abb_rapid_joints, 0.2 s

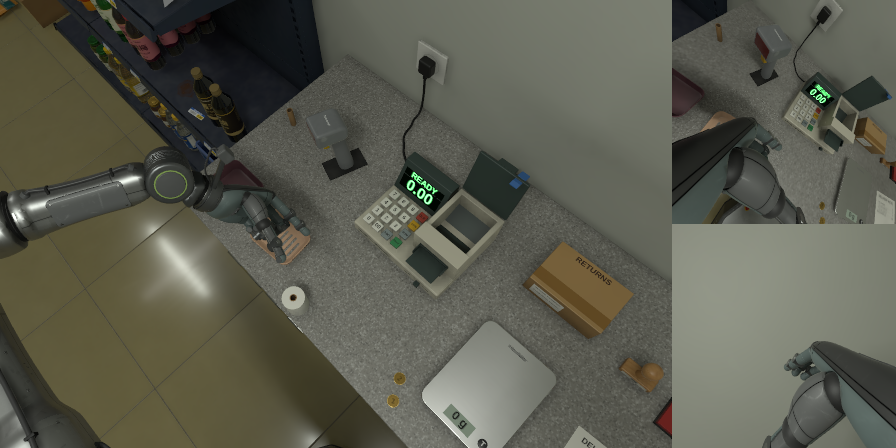R joints 87 4 105 3 -92 113, 693 36 718, 56 82 14, 83 -56 -4, 114, tips 18 -13 147, 25 124 148, 5 125 149, -15 125 145, -33 123 122. L joints -8 100 112 124 -48 74, 497 454 205, 2 -90 -44, -60 -36 71, 79, tips 18 11 147, 18 -119 149, 7 -52 89, -12 -47 79, -26 -46 71. Torso joints 752. Camera 396 116 960, 22 36 -91, 72 -68 -10
T_ROB_R: MoveAbsJ [87.2,3.8,105.2,2.7,-92.2,113.3], vmax, fine, tool0;
T_ROB_R: g_MoveTo 114.2;
T_ROB_R: Set_thumb [17.8,-12.6,147.0];
T_ROB_R: Set_index [25.1,124.1,148.4];
T_ROB_R: Set_middle [4.7,124.6,149.1];
T_ROB_R: Set_ring [-14.9,125.1,144.7];
T_ROB_R: Set_little [-33.4,123.0,122.4];
T_ROB_L: MoveAbsJ [-7.9,100.1,112.1,123.6,-48.2,73.5], vmax, fine, tool0;
T_ROB_L: g_MoveTo 79.2;
T_ROB_L: Set_thumb [18.1,11.4,146.9];
T_ROB_L: Set_index [18.1,-119.5,149.2];
T_ROB_L: Set_middle [7.2,-51.7,88.5];
T_ROB_L: Set_ring [-11.9,-47.3,78.7];
T_ROB_L: Set_little [-25.6,-46.4,71.1];
Set_torso [751.6];

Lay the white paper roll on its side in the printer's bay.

T_ROB_L: MoveAbsJ [-9.1,99.9,112.0,125.8,-46.7,57.7], vmax, fine, tool0;
T_ROB_L: g_MoveTo 71.6;
T_ROB_L: Set_thumb [18.1,5.4,148.9];
T_ROB_L: Set_index [18.1,-113.5,150.2];
T_ROB_L: Set_middle [7.1,-52.2,88.0];
T_ROB_L: Set_ring [-12.0,-48.3,77.7];
T_ROB_L: Set_little [-25.3,-46.4,70.9];
